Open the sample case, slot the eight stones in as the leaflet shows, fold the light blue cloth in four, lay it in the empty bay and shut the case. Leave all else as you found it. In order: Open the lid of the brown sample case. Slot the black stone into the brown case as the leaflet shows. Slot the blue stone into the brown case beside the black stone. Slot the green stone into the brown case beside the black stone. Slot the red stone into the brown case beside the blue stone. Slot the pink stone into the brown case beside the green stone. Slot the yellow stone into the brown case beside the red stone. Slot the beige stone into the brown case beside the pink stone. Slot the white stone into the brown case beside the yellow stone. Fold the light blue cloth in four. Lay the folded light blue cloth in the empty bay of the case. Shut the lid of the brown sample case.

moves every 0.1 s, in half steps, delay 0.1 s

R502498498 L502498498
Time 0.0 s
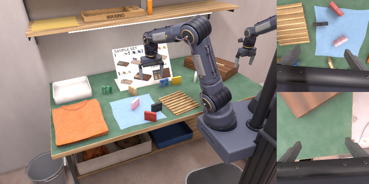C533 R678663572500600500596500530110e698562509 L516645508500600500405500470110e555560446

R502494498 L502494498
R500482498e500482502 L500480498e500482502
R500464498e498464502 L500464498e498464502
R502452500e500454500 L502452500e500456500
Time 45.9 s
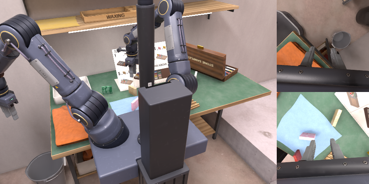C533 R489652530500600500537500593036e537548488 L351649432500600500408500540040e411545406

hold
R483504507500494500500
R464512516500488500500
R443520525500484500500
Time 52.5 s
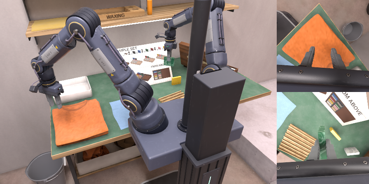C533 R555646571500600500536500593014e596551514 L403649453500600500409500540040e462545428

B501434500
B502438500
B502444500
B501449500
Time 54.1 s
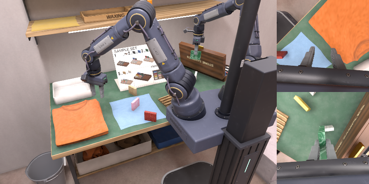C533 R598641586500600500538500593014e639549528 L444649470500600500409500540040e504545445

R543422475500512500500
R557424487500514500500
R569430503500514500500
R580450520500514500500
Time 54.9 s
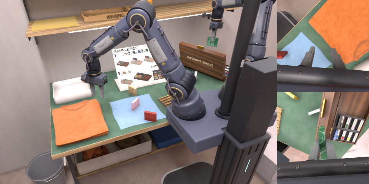C533 R629623592500600500556500583014e652545520 L444649470500600500409500540040e504545445

R566556546500514500500
R551570543500514500500
R543580540502514500500
R530584540502514500500
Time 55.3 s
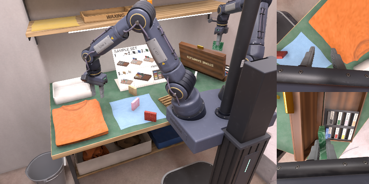C533 R641638602500600500565500576014e652551530 L444649470500600500409500540040e504545445

R523584541502514500500
R515586546500514500500
R510584551500514500500
R505586548502512500500
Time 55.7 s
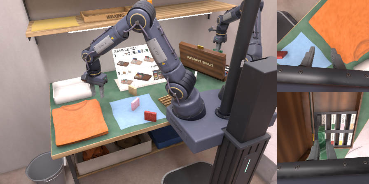C533 R644657613500600499573501569014e650563543 L445649470500600500409500540040e504545445

R502582540502508500500
R500574524
R500564510
R500548502
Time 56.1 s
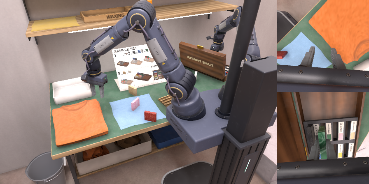C533 R645674619500600499575500566014e648575552 L445649470500600500409500540040e504545445

R500534498
R500516498
hold
hold
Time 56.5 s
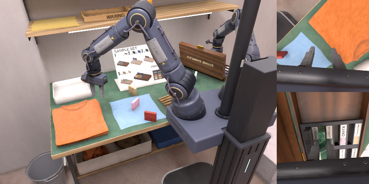C533 R644679619500600500575500566014e648577554 L445649470500600500409500540040e504545445

hold
hold
hold
R500498498
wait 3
R505502495502502502500
R509508495
R507510495
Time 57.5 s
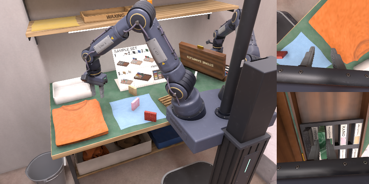C533 R645681618500600501576500566014e649577554 L445649470500600500409500540040e504545445

R504514497
R502518498
R500522498
R500522498
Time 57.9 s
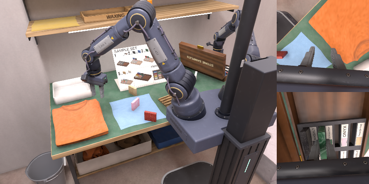C533 R646685618500600501575500566014e649580555 L445649470500600500409500540040e504545445

R502520498
R502512498
hold
hold
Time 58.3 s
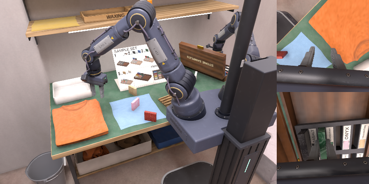C533 R646688618500600501575500566014e649581556 L445649470500600500409500540040e504545445

R502500498500500500522
hold
hold
hold
R500500500
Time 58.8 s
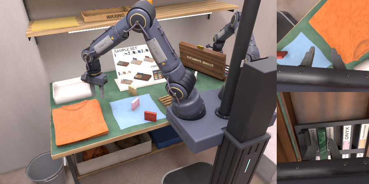C533 R646688618500600500575500566036e649581556 L445649470500600500409500540040e504545445

hold
R500486498
R502462498
R501438496
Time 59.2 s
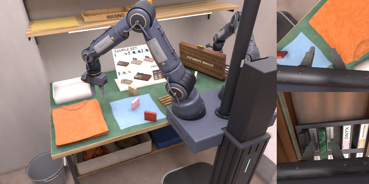C533 R646685618500600501576500566036e649579555 L445649470500600500409500540040e504545445

R500424490
R497410482500496500500
R494402475500494500500
R491400467500494500500
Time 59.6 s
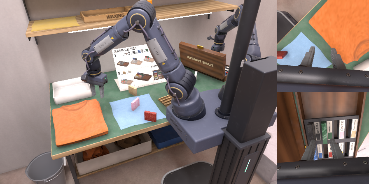C533 R645666615500600501574499567036e650567547 L445649470500600500409500540040e504545445

R488400461498492500500
R483404458498492500500
R479406453500492500500
R469412444500492500500
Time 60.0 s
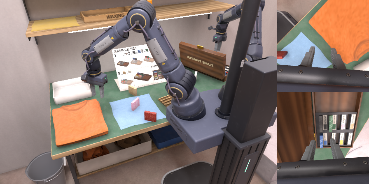C533 R641645606500600501570500572036e651554534 L445649470500600500409500540040e504545445

R458422438498492500500
R449440433498492500500
R438456429500494500500
R432474426500494500500
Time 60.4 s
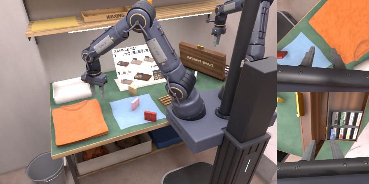C533 R629631592500600501566499575036e652545521 L444649470500600500409500540040e504545445

R426490424498492500500
R424504429498492500500
R423514431498492500500
R423520433500492500500
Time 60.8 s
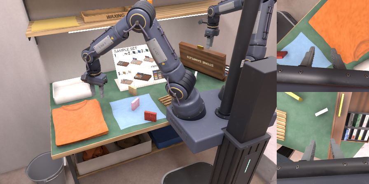C533 R612631576500600500561500579036e650542514 L444649470500600500409500540040e504545445

R421524435500492502500
R419528436498494502500
R417528436498492500500
R419526436500492500500
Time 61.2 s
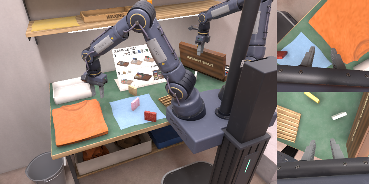C533 R594637562500600500557500582036e644542515 L444649470500600500409500540040e504545445

R421524433500492502500
R425524431500492502500
R426526426500492500500
R430528428500494500500e443502497
